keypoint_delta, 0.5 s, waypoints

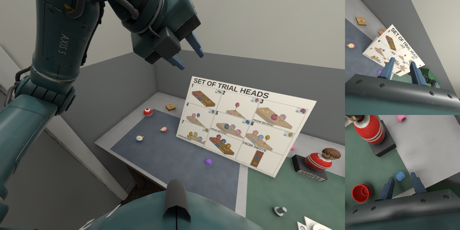R 668 420 148, -28 92 26, 70 1 71, 45. L 40 78 293, 59 61 53, 78 -60 -17, 42. Base. Camera 473, 0 66 75, 100 0 0

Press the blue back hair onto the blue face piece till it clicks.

R499503502501500500501499500 L500500500 B500500500
